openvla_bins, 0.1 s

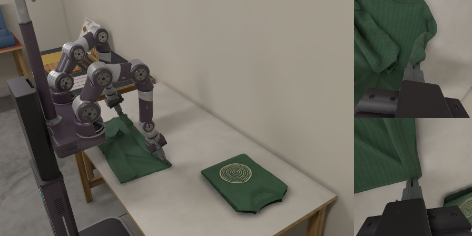R -76 197 1798, 31 76 58, 82 -52 25, 3. L -346 -33 2131, 25 74 63, 78 -54 32, 4. Base. Camera 1137, -6 -86 -50

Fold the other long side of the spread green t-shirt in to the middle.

124 132 128 128 131 126 2 121 135 127 130 127 124 5 128 128 128
